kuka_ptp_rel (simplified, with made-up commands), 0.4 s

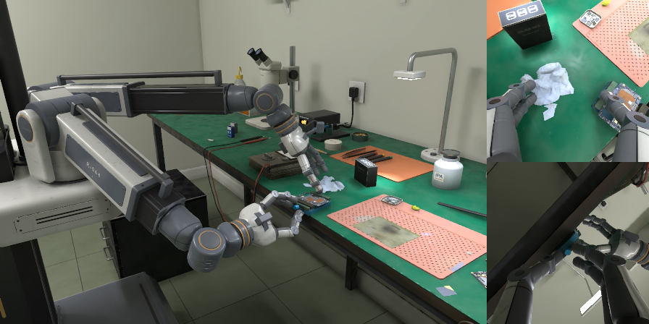R joints 64 63 38 97 -77 -166, 470 -485 17, 98 21 0, -15 73 67, 14, tips 0 -16 145, 12 15 146, -12 15 147. L joints -48 91 257 -5 -60 97, 604 -414 37, 41 -34 -85, -67 -74 -3, 98, tips 0 58 146, 12 -56 147, -12 -56 147. Torso joints 468. Camera 17 -1100 409, 44 83 -34, 88 -48 -4

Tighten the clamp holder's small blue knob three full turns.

R: PTP_REL {A1 -0.25, A2 0.07, A3 0.8, A4 0.11, A5 0.23, A6 0.04}
R: GRIP(1.7)
R: SET_thumb({thumb_x 0.0, thumb_y 7.1, thumb_z 0.1})
R: SET_index({index_x 0.0, index_y -6.0, index_z 0.1})
R: SET_middle({middle_x 0.0, middle_y -6.9, middle_z 0.1})
L: GRIP(96.4)
